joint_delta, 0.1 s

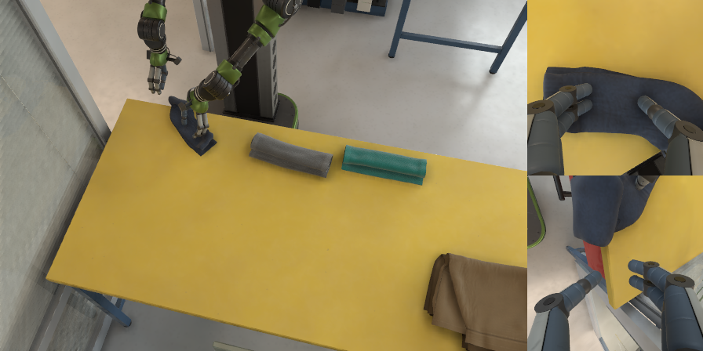R joints -2 -33 103 0 -75 2, 286 -216 861, 57 0 -82, 82 0 57, 35, tips 0 -26 145, 12 25 147, -12 26 147. L joints -33 -2 68 49 -52 50, 405 -62 821, 43 -22 -88, -57 -82 -7, 60, tips 0 39 145, 12 -38 146, -12 -38 146. Torso joints 828. Base. Camera 1317 472 2328, -45 -14 -88, -23 97 -3

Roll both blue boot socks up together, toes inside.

R501500501500499499500t500500500i500500500m500500500 L484488500498515508502t500503500i500500500m500502500
